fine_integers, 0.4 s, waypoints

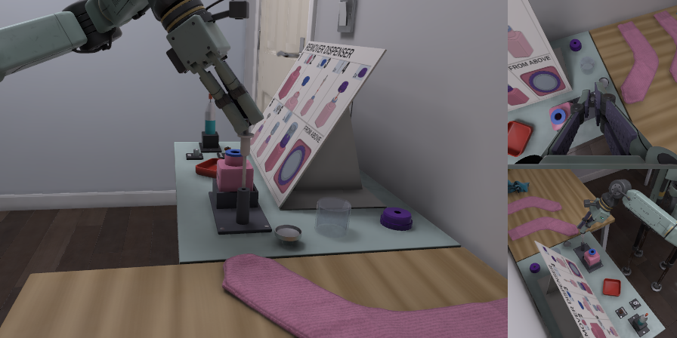R 604 -313 176, 38 -44 -81, -75 -66 0, 7. Camera 233 -787 293, 60 73 -31, 78 -62 4
60371,-31259,17596,25237,-11427,8052,712

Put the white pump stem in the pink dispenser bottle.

63138,-25818,22716,26106,-10032,8410,9
